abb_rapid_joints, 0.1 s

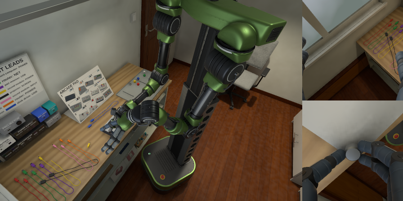R joints -18 -5 81 -27 -43 -136, 459 -136 64, 0 0 -100, -98 19 0, 17, tips 0 -18 145, 12 16 146, -12 16 145. L joints 0 8 133 34 -98 69, 597 166 522, 85 5 -53, -16 -93 -34, 126, tips 0 75 145, 12 -75 147, -12 -74 146. Torso joints 825. Base. Camera 658 595 1184, -38 -59 -72, -88 48 7
T_ROB_R: MoveAbsJ [-17.8,-5.4,81.0,-27.3,-42.6,-136.3], vmax, fine, tool0;
T_ROB_R: g_MoveTo 17.0;
T_ROB_R: Set_thumb [0.0,-18.5,144.8];
T_ROB_R: Set_index [11.5,15.6,145.7];
T_ROB_R: Set_middle [-11.5,15.7,145.4];
T_ROB_L: MoveAbsJ [-0.1,8.3,132.8,34.3,-97.8,68.8], vmax, fine, tool0;
T_ROB_L: g_MoveTo 126.1;
T_ROB_L: Set_thumb [0.0,75.1,145.3];
T_ROB_L: Set_index [11.5,-74.5,146.6];
T_ROB_L: Set_middle [-11.5,-74.3,146.1];
Set_torso [825.1];
Set_base [0.0,0.0,0.0];

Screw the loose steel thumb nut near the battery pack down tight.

T_ROB_R: MoveAbsJ [-22.2,-1.1,76.5,-40.9,-63.5,-99.0], vmax, fine, tool0;
T_ROB_R: g_MoveTo 0.9;
T_ROB_R: Set_thumb [0.0,-2.5,138.3];
T_ROB_R: Set_index [11.5,7.4,142.3];
T_ROB_R: Set_middle [-11.5,7.9,142.2];
T_ROB_L: MoveAbsJ [0.0,8.2,132.9,34.4,-97.8,68.8], vmax, fine, tool0;
T_ROB_L: Set_thumb [0.0,74.5,145.2];
T_ROB_L: Set_index [11.5,-74.4,146.7];
T_ROB_L: Set_middle [-11.5,-74.3,146.2];
